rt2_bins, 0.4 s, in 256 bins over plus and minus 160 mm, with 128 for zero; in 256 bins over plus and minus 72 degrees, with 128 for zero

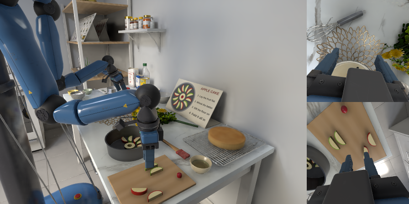R 471 -356 117, 1 1 -100, -3 -100 -1, 32. L 421 377 156, 35 16 -92, 43 -90 1, 94. Base. Camera 381 -851 502, 20 92 -34, 98 -21 0

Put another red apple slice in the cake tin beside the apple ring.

0 138 95 101 127 128 160 169 128 128 128 128 128 128 0 128 128 128
